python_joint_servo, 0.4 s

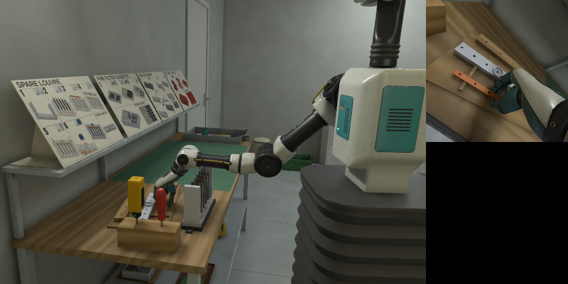R joints 34 16 57 18 -60 -8, 598 -376 28, -7 0 -100, 100 -2 -7, 12, tips 15 32 124, 24 59 126, 6 59 125, -10 40 66, -22 39 60. Torso joints 446. Base. Camera 401 840 580, 1 -97 -23, -100 -2 2
arm.servo_j([0.599, 0.280, 0.999, 0.309, -1.039, -0.147])
arm.gripper.move(0.012)
arm.move_thumb(0.015, 0.032, 0.124)
arm.move_index(0.024, 0.059, 0.126)
arm.move_middle(0.006, 0.059, 0.125)
arm.move_ring(-0.010, 0.040, 0.066)
arm.move_little(-0.022, 0.039, 0.060)
torso.move(0.446)
base.move(0.000, 0.000, 0.000)

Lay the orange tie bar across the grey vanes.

arm.gripper.move(0.000)
arm.move_thumb(0.016, 0.040, 0.122)
arm.move_index(0.023, 0.055, 0.124)
arm.move_middle(0.006, 0.056, 0.124)
arm.move_ring(-0.010, 0.040, 0.064)
arm.move_little(-0.021, 0.039, 0.058)
